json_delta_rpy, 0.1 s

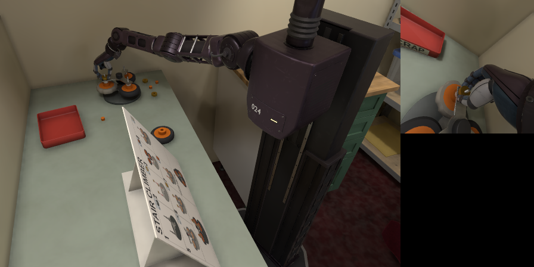R 268 -756 103, 0 0 -100, 78 -63 0, 18, tips 16 24 104, 19 54 105, 5 55 105, -8 34 49, -18 34 44. Base. Camera 629 371 746, -47 -60 -65, -80 61 2

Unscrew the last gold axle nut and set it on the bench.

{"arm": {"position": {"x": -0.2, "y": 1.2, "z": 0.1}, "rotation": {"roll": 0.0, "pitch": 0.0, "yaw": -7.5}, "grip": 0.20, "thumb": {"thumb_x": 0.8, "thumb_y": -7.2, "thumb_z": 2.0}, "index": {"index_x": 0.1, "index_y": 4.1, "index_z": 1.0}, "middle": {"middle_x": 0.7, "middle_y": 4.1, "middle_z": 1.0}, "ring": {"ring_x": 0.1, "ring_y": -0.1, "ring_z": 1.1}}}
